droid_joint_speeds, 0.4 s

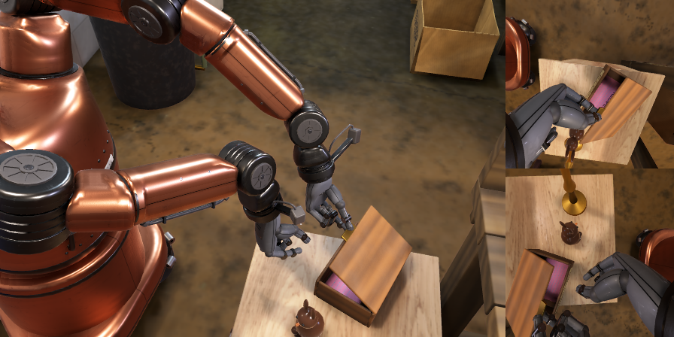R joints 19 86 52 75 77 -59 18, 625 -7 690, 65 46 -60, -36 -52 -78, 5, tips 13 26 105, 13 52 105, 5 37 63, -8 34 55. L joints -17 82 -33 58 48 30 129, 694 62 690, 79 -40 -47, 45 -14 88, 0, tips 13 -33 104, 14 -45 105, 5 -38 53, -9 -35 47. Torso joints 18. Camera 704 -479 1394, -23 64 -73, 94 33 0

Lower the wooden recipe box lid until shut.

[0.00, 0.00, 0.00, 0.00, 0.00, 0.00, 0.00, 0.93, 0.000, 0.000, 0.000, 0.000, 0.000, 0.000, 0.000, 0.000, 0.000, 0.000, 0.000, 0.000, 0.07, -0.05, 0.17, 0.17, 0.07, -0.24, -0.24, 1.00, 0.000, 0.000, 0.000, 0.000, 0.000, 0.000, 0.000, 0.000, 0.000, 0.000, 0.000, 0.000, 0.000]
